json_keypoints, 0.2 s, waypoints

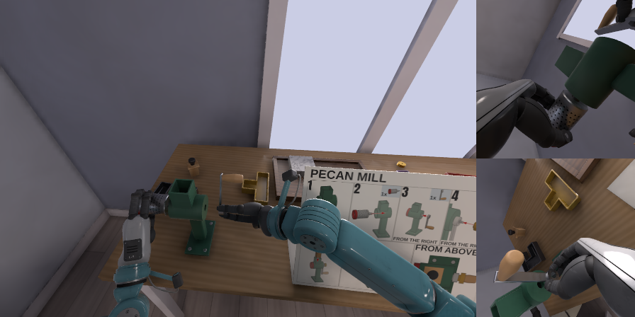R 444 96 153, 5 100 -5, 46 -7 -89, 16, tips 14 33 123, 20 65 125, 4 63 124. L 428 288 154, 92 35 -16, -17 -1 -99, 45, tips 15 -15 124, 21 -75 125, 4 -76 125. Base. Head 10 39. Camera 176 15 537, 77 13 -62, 17 -99 0
{"right": {"points": [437.6, -23.2, 159.8, 435.7, 97.8, 169.3, 452.3, 95.1, 137.3], "thumb": [14.0, 32.8, 123.4], "index": [19.9, 64.7, 124.8], "middle": [4.1, 63.0, 124.5]}, "left": {"points": [317.7, 245.9, 173.9, 422.7, 287.6, 121.9, 434.0, 288.2, 186.3], "thumb": [14.9, -14.8, 124.4], "index": [20.7, -74.9, 125.3], "middle": [4.3, -75.6, 125.0]}, "base": [0.0, 0.0, 0.000], "head": [0.170, 0.674]}

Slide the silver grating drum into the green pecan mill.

{"right": {"points": [437.7, -23.6, 160.4, 439.3, 96.8, 163.0, 448.8, 95.3, 144.4], "thumb": [16.3, 55.7, 114.5], "index": [19.6, 45.1, 117.2], "middle": [4.8, 57.4, 122.4]}, "left": {"points": [318.3, 242.1, 173.0, 424.7, 283.5, 128.1, 433.3, 284.4, 178.1], "thumb": [17.9, -40.8, 119.4], "index": [20.7, -58.9, 122.3], "middle": [4.6, -66.7, 122.6]}, "base": [0.0, -0.1, 0.000]}
